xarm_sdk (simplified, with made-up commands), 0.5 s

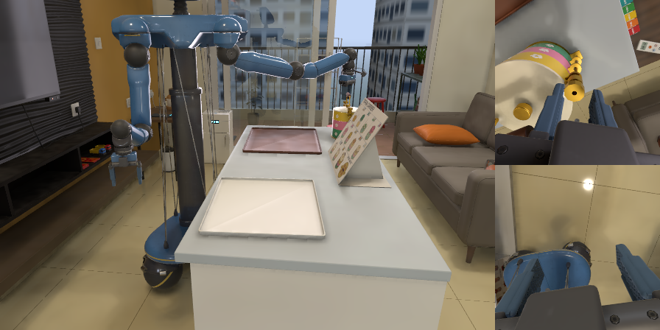R 452 -272 787, 5 0 -100, 0 -100 0, 94. L 15 876 1024, 0 0 -100, -58 82 0, 34. Base. Camera 1934 -31 1361, -93 17 -34, 18 98 -1
right.set_servo_cartesian([451.6, -271.5, 786.8, 179.9, -2.8, 0.1])
right.set_gripper_position(850)
left.set_servo_cartesian([15.0, 876.4, 1023.7, -179.8, 0.2, -144.6])
left.set_gripper_position(308)
base.move(0.0, 0.0, 0.0)

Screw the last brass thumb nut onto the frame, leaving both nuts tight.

right.set_servo_cartesian([451.8, -271.7, 786.7, 179.9, -2.9, 0.1])
left.set_servo_cartesian([18.8, 876.2, 1017.7, -179.8, 0.2, -107.0])
base.move(-0.1, 0.0, 0.0)
